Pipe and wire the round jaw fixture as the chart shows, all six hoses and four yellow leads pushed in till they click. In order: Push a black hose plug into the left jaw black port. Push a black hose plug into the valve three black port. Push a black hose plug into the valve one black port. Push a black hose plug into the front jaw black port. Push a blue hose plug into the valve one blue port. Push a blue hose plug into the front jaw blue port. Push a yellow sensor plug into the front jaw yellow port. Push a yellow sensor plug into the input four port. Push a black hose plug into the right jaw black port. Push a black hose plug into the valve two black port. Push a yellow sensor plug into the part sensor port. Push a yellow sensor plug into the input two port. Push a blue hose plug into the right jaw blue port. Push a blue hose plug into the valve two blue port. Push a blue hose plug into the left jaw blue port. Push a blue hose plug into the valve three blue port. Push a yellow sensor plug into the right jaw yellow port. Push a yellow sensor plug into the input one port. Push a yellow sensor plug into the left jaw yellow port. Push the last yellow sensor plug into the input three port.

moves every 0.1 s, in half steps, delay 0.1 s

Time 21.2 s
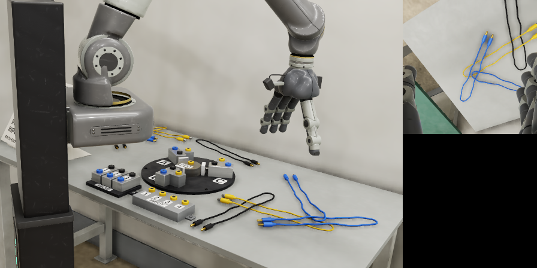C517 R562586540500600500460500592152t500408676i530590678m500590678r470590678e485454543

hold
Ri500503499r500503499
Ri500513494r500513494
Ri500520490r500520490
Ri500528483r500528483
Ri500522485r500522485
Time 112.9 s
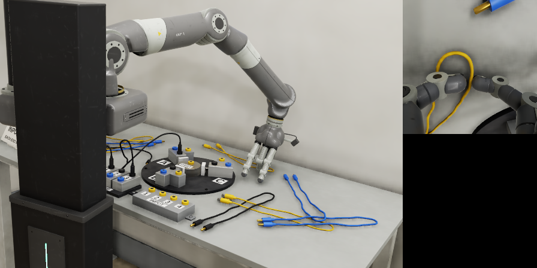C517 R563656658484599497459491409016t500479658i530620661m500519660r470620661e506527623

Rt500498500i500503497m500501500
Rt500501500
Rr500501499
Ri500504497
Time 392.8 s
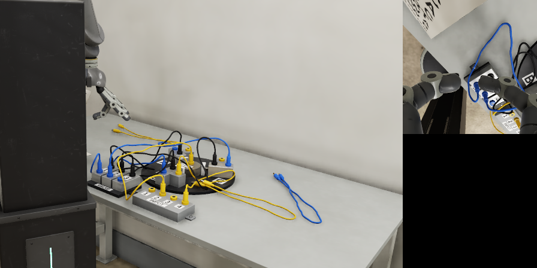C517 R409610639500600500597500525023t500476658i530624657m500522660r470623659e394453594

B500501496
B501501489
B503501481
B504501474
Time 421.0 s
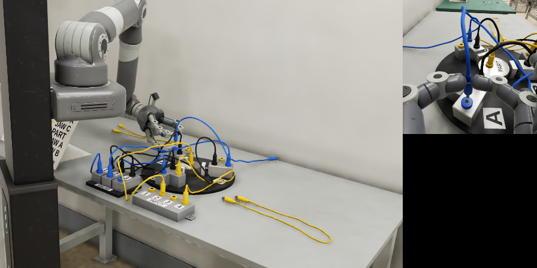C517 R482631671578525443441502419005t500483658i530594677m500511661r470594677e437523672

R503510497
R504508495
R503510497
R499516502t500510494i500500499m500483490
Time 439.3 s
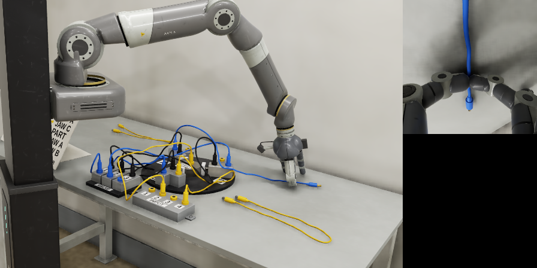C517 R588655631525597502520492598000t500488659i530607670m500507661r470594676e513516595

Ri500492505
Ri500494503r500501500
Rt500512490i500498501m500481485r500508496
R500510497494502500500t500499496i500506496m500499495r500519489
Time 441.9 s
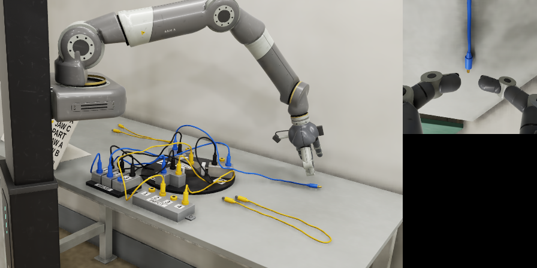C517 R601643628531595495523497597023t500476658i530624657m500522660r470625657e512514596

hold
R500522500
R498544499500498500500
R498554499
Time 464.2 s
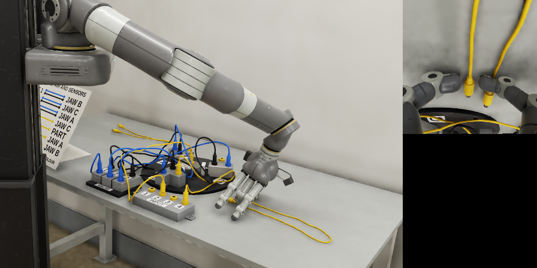C517 R543656590473595516443497418017t500479657i530625656m500519660r470624657e494547522

Rt500503501m500495500
Rm500495500
Rt500503501m500495500
Rt500503500m500495500
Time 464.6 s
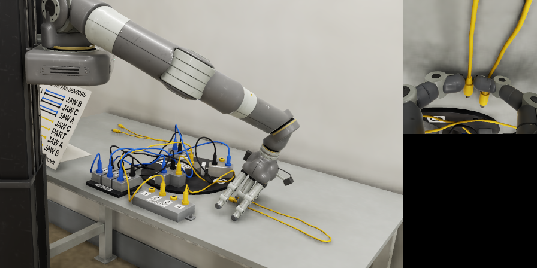C517 R543656590473595516443497418009t500482657i530625656m500514660r470624657e494547522

Rt500503500m500495500
Rt500499500m500499499
Rt500506497i500496504m500489494r500497502
Rt500512493i500493506m500480487r500494505
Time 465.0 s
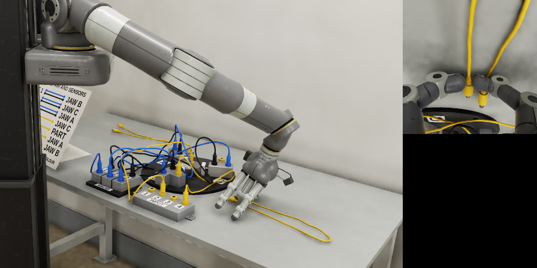C517 R543656590473595516443497418006t500482657i530625656m500512660r470623658e494547522

Rt500517490m500473481r500493506
Ri500493506r500492506
Rt500516491i500493506m500477484r500492506
Rm500477485r500492506
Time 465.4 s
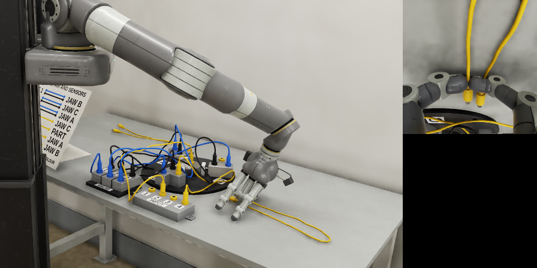C517 R543657589472595515443496418000t500485656i530624658m500508658r470614665e494547523

Ri500493506r500492505
Ri500493506m500476484r500492505
Rt500516491r500492505
R499502502t500514492i500495504m500478486r500497502
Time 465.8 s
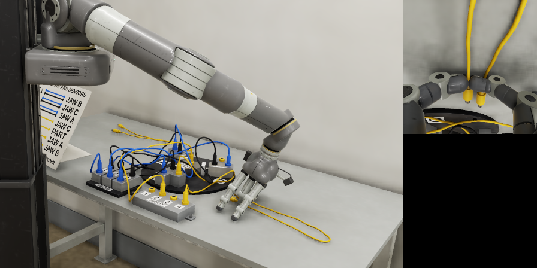C517 R543657589472595514443496418000t500486657i530623658m500508658r470605671e494547523

R499500502t500505497i500498502m500491494r500508495
Rt500495500i500501499m500507500r500515490
Rt500491501i500501499m500513502r500515489
R500498500t500491501i500499501m500514502r500512490
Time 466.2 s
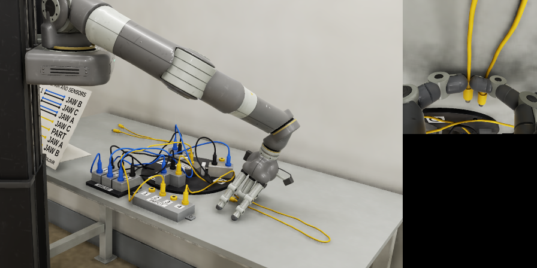C517 R543656590472595515443496418008t500482657i530624658m500513659r470616664e494547523

R500492500t500492502i500498502m500512502r500508493
R500492500t500496501m500504501r500506495
Rt500499500i500502498m500499500
hold
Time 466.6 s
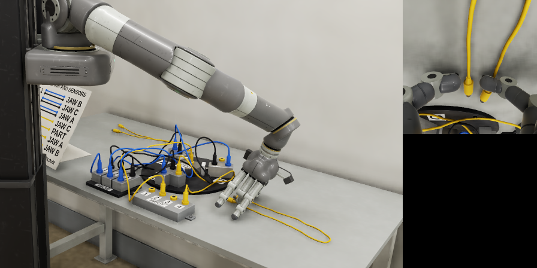C517 R543655590473595516443497418024t500476658i530623659m500523661r470625657e494546522

Rt500501500i500502498
Ri500503498
R497500501
R497504503500496500500i500502498
R494506504i500501499
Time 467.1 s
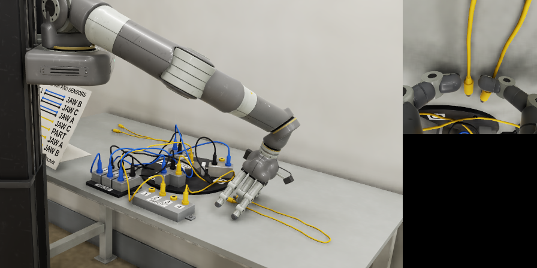C517 R543655590472595516443497418021t500477658i530624657m500521660r470625657e494547522

R494506504500496500500
R495504502500496500500
R497504501
R499506502
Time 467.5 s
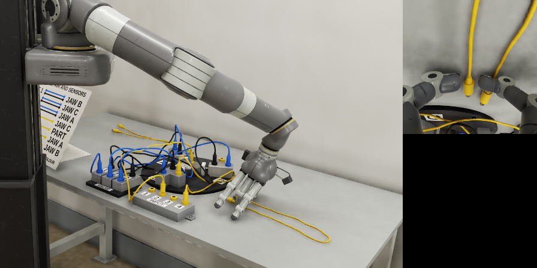C517 R542656591472595515446497416021t500477658i530625656m500521660r470625657e494547522

Ri500499501
R498504499
Rt500503501m500496500
Rt500504501m500495500
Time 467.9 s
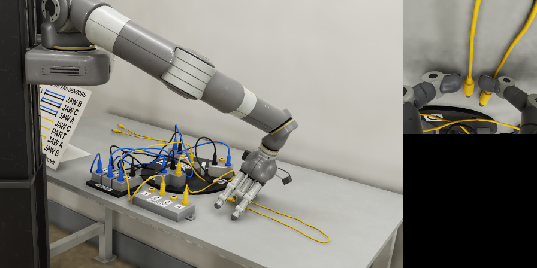C517 R542656591472595515446497416020t500477657i530626656m500521660r470625657e494547523

Rm500495500
Rt500503501m500495500
Rt500503501m500495500
Rm500495500
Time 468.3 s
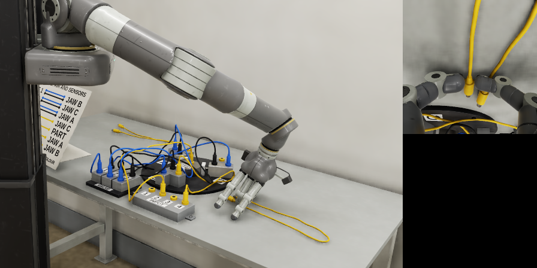C517 R542656591472595515446497416010t500482658i530626656m500515660r470625657e494547523

Rt500501499m500495498r500499501
Rt500505497i500494505m500490495r500495504
Rt500502499i500493506m500494497r500494505
Ri500493506r500494505
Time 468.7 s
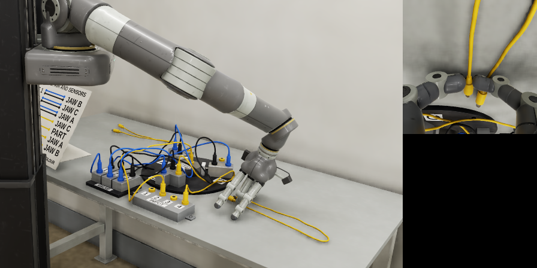C517 R542656591472595515446497416007t500483657i530625657m500512660r470622659e494547523

R500504500t500503499i500493506m500494497r500495504
Ri500493506r500496503
Rt500504498i500493506m500493496r500496503
R500498500
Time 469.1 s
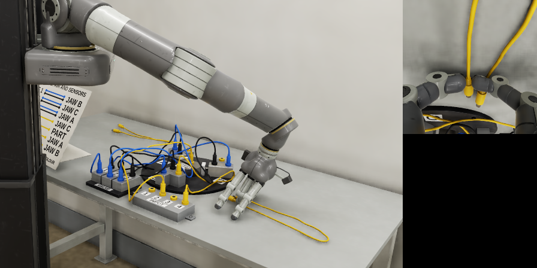C517 R542656591472595514446496416007t500483657i530623658m500512660r470616664e494547523

R499470502501496496500t500505498i500492506m500491496r500497502
R499438504500490494500e498460476
R498414506495480483500t500507497i500495504m500489495r500497502e501440473
R496408511490468475500i500494504m500488494r500496502e504424476
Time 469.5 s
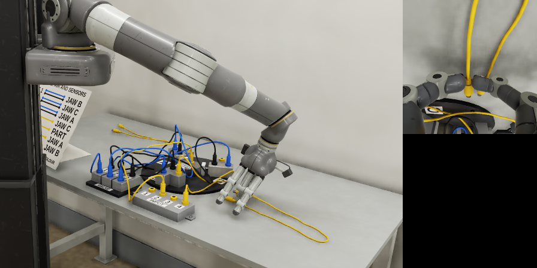C517 R541647591475596511451498413006t500482658i530615664m500512660r470613666e495538519

R495422513489462471500t500508496i500494504m500488493r500496503e505432485
R495440515490458467500t500509495m500487492r500497502e499448485
R495452515493458466500i500497502m500486492e493466483
R493460514495458465500t500510495m500485491e485480476
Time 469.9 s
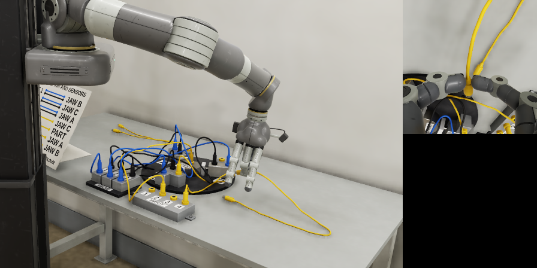C517 R541631594498600500479499402006t500483658i530610668m500512660r470609668e494526515

R493464521499458466500t500510495r500499501e482486473
R491464526504458465500t500508496i500499501m500488493r500499501e475500468
R489464532507458467500t500509496i500499501m500487492r500498501e470510464
R489462538509458467500i500498501m500485491r500498501e468516464
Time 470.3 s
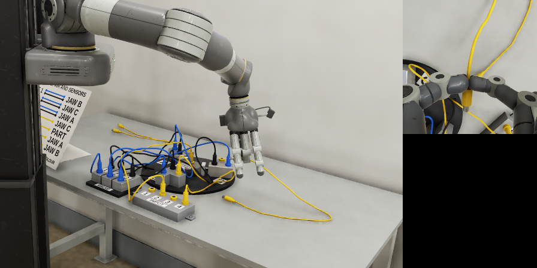C517 R540623599524597503511501401000t500486657i530608669m500508659r470608669e489525508

R486464546512456470500t500510495r500498501e466524465
R484462554516456472500i500498501m500483490r500498501e463528466
R480462563519456475500t500511494i500498501m500482489e462536468
R477462572521454477500i500498501m500481488r500498501e468536476
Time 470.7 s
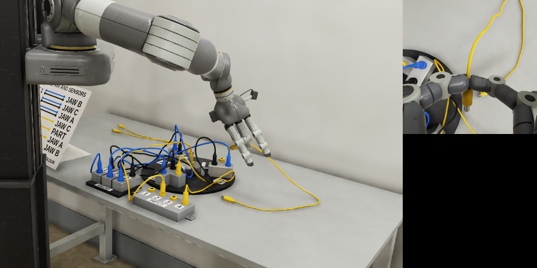C517 R537614610541588524544503410000t500487657i530606671m500508660r470606671e482531501

R474462582524454479500t500512493i500497501m500480487r500498501e476530485
R474466588526454481500t500513492i500498501r500497502e484528492
R474474586527454484500i500498501m500479486e489528496
R476482581529454485500t500514492i500498501m500478485r500497502e490528499
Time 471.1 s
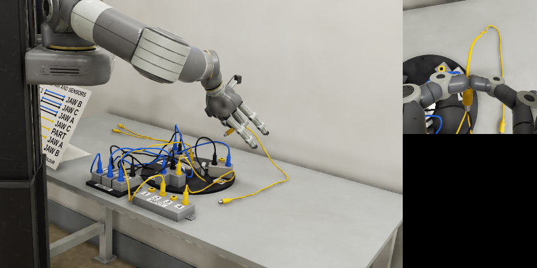C517 R532605630540575552573507433000t500487658i530603672m500508660r470603672e479536500

R480496571531456485500
R483510562532460486500t500515491i500497502m500477484r500497501
R491524544531468485500t500515490m500476483
R497532527528474486500t500516490i500497502m500475482r500498501e513498511
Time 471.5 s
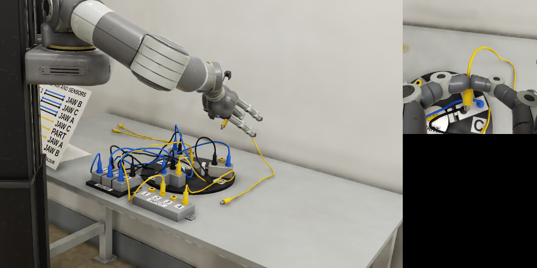C517 R527605645528557577592508461000t500487658i530601673m500508661r470600674e480538501

R499538516527478488500
R504548514527480490500t500517489i500497501m500473481r500498501
R504562512525480490500e544496549
R503570510524482491500t500517488i500498501m500472479r500497501e528538548
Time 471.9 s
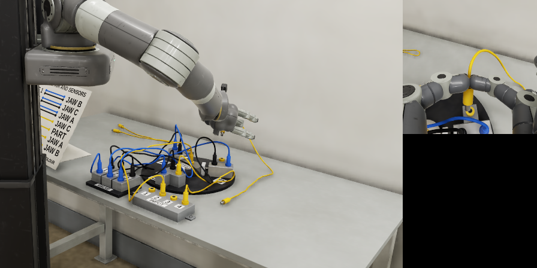C517 R527613650518538591598505479000t500488658i530597675m500508661r470598675e488536509

R498574506519486494500e514554539
R497570501512490496500e507554534
R499546502i500498501m500473480r500498501
R502518501t500514491i500497501m500477485r500497501
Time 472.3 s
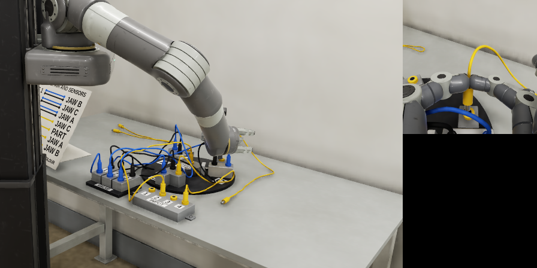C517 R526628651510526596599502489000t500488658i530596676m500508661r470596675e490546516

R503504499t500516490i500498501m500475483r500498501
Rt500517488m500473480
Rt500518487m500472478r500501500
hold
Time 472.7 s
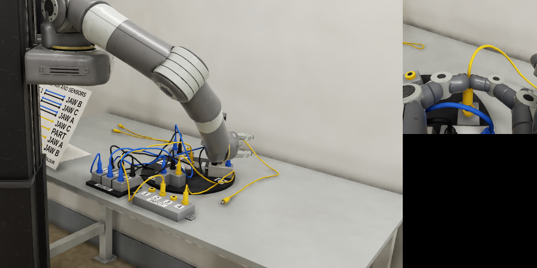C517 R526629651510527596599503489000t500487659i530594677m500508661r470594676e490546516

R500500500
Re508492507
Re515482512
Re516482514
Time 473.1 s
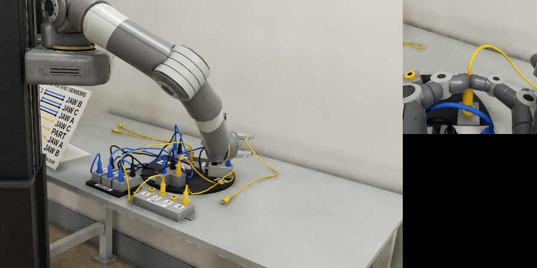C517 R526629651510527596599503489000t500487659i530594677m500508661r470595676e491545517

R502500501509498499500
R504502501525498496500e499532516
R504504499530500493500e498542523
R504506495518500496500
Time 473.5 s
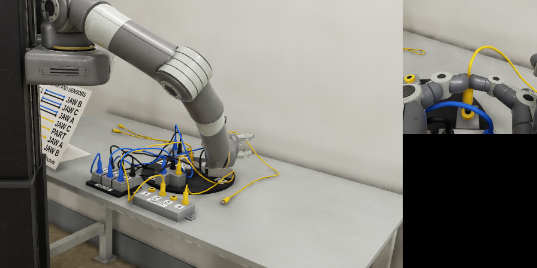C517 R527629652510513599599502489000t500487659i530594677m500508661r470595676e492549521

R502508494507500498500
R500510500e504508512
R501512504e509504518
R502512507e506506515
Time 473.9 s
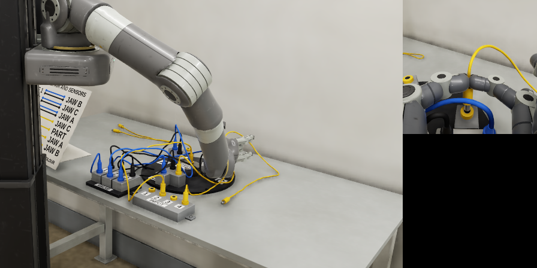C517 R527631651511510599599501489000t500487659i530594677m500508661r470595676e493550523

R502510505e503508510
R502508501e502508507
R502508494e499506502
R500506487
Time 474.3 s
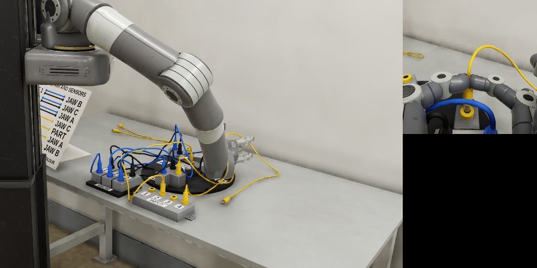C517 R527632652511510599599502489000t500487659i530594677m500508661r470595676e493551523

R500506483
R501508479
R501510479
R499510478t500517489i500501499m500475481r500501500
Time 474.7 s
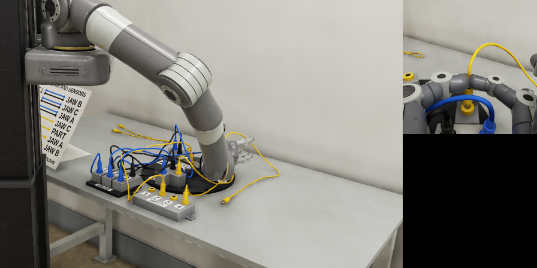C517 R526632649511510599599502489000t500487659i530594677m500508661r470595676e492551522

R500512481t500514491i500503498m500478485r500502499
R501512485i500505497r500504498
R501516490
R501518492t500515490i500504498m500477483r500504498e506500508
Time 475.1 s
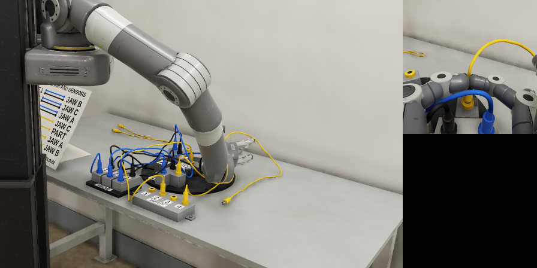C517 R526632648511509599599502489000t500487659i530598674m500508662r470598675e492551521

R501520492e507498511
Rt500516489i500501500m500475482
hold
Rt500517488i500499501m500474480r500499501
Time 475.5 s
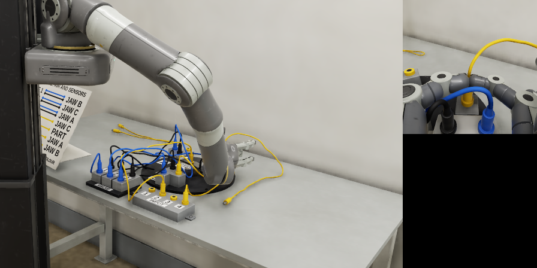C517 R526633648511509599599502489000t500487659i530600674m500508662r470600674e493551523

hold
Rt500518487i500498501m500473479r500497501
R500510494t500517488i500499500m500475480r500499500
R500506494t500508493i500509495m500487488r500509495
R500502494t500496498i500520488m500505496r500517490
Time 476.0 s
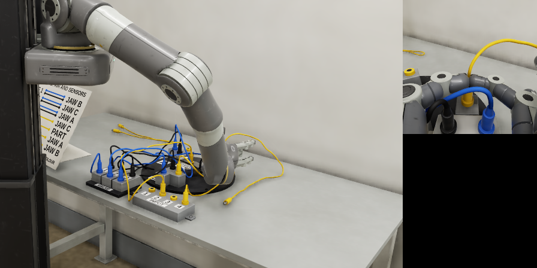C517 R526633648511509599599502489000t500487659i530598674m500508662r470598674e493550522

Rt500489500i500520487m500514498r500521487
Rt500487501i500516489m500515499r500517487
Rt500489500i500510492m500511502r500511491
Rt500492499m500504501
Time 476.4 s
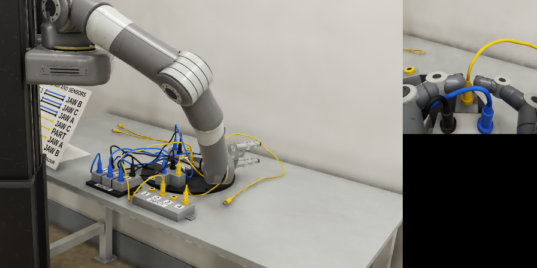C517 R526634647511510599599501489019t500478659i530620661m500520659r470620661e493550522

Rt500495499r500503497
Rr500503497
hold
R500500500t500500501r500503497
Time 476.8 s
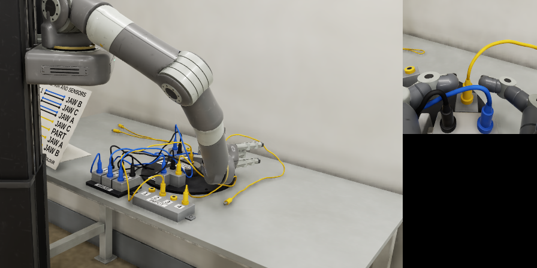C517 R526634647511510599599501489026t500472657i530625657m500522660r470619662e493550522

Rt500501500r500503497
R499492496t500502500r500503497
R498472482t500503500r500503497
R498448474497500501500t500503500
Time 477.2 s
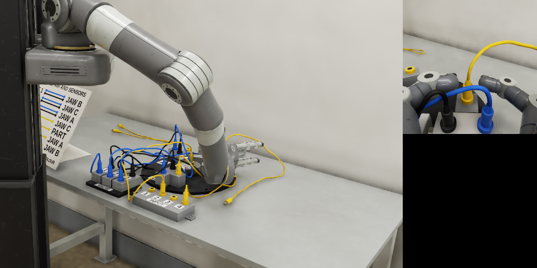C517 R526632646511510599599501489026t500473658i530625657m500522660r470617664e492547520

R503424473490500503500t500503500r500505496
R509410480481500506500r500506495
R513410488469502510500e505366474
R513416492461502514500r500505496
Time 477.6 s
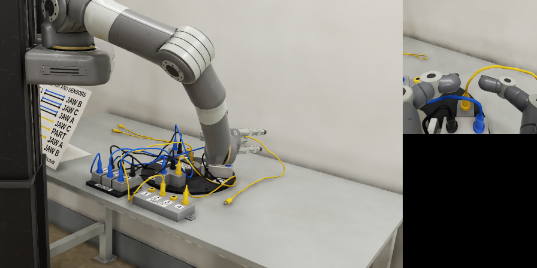C517 R527616641511522597599504488023t500476658i530625657m500522660r470619662e493524512

R513430492461502514500r500505496e502368507
R514446496466500512500r500505496e503380527
R515454494468500512500r500503497e510368556
R513460492467502510500e508364575
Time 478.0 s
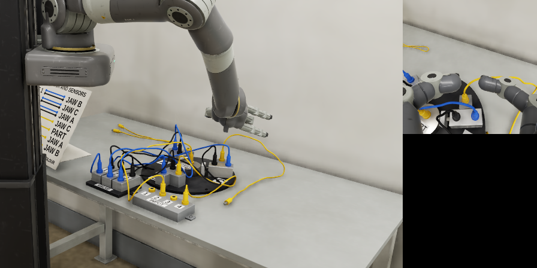C517 R530602639509548587598510484023t500476658i530625657m500522660r470623659e494494518

R510468489465504509500e499368589
R512472483465504509500e491370605
R512478477463504510500e481376621
R512482472461506510500e471386632
